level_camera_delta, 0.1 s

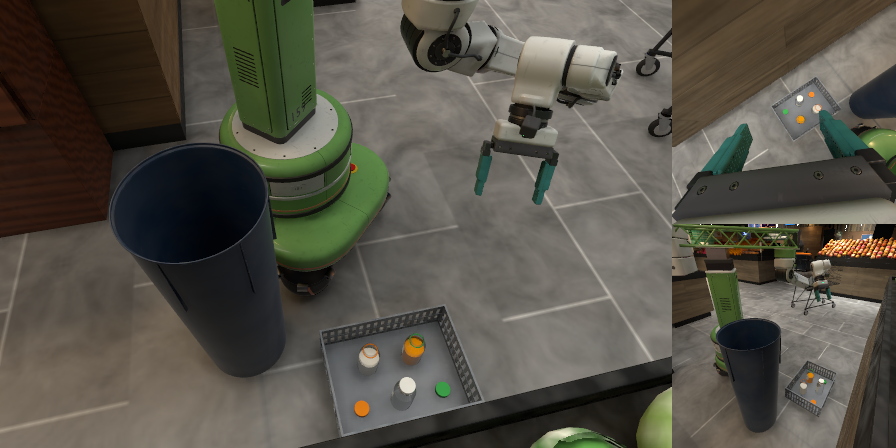R 317 623 528, -11 85 -51, -98 0 20, 94. Camera 1386, 0 81 59, 100 0 0

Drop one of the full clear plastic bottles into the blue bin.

R496554483498495500500
